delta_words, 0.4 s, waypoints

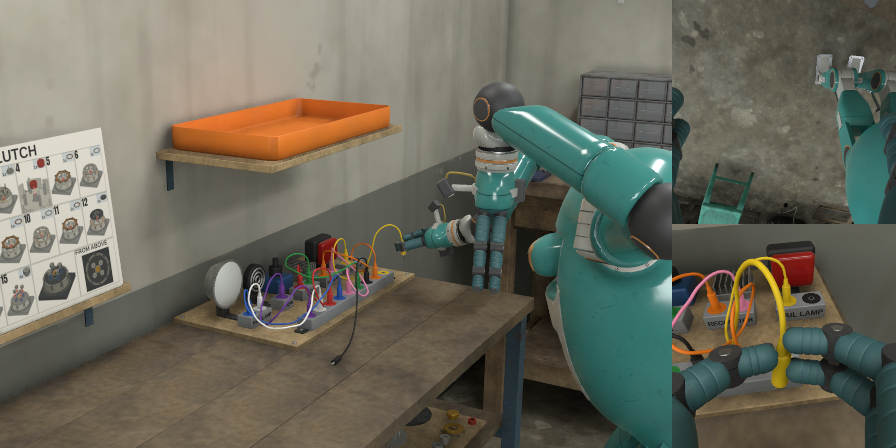R 154 636 2152, -76 33 56, 59 0 81, 3, tips 0 -12 130, 12 8 130, -12 8 132. L 229 427 1329, 0 100 0, 25 0 97, 126, tips 0 75 145, 12 -74 147, -12 -74 147. Base. Camera 752, 0 26 96, 100 0 0

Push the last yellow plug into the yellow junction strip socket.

R left 21 down 3 away 17 tipaway 3 ccw 23 tipleft 6 close 3t500522483i500486491m500480486 L right 0 tipaway 0 B500500500
